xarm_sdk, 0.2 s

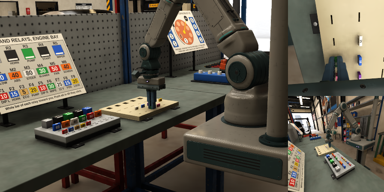R 500 -92 886, -1 0 -100, 100 -2 -1, 5. Base. Camera -342 1062 1247, 59 -78 -22, -80 -60 -4
arm.set_servo_cartesian([500.2, -91.9, 885.6, -179.4, 0.1, 89.0])
arm.set_gripper_position(37)
base.move(0.0, 0.0, 0.0)

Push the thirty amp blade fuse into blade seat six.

arm.set_servo_cartesian([500.2, -91.9, 886.5, -179.5, 0.1, 89.1])
arm.set_gripper_position(18)
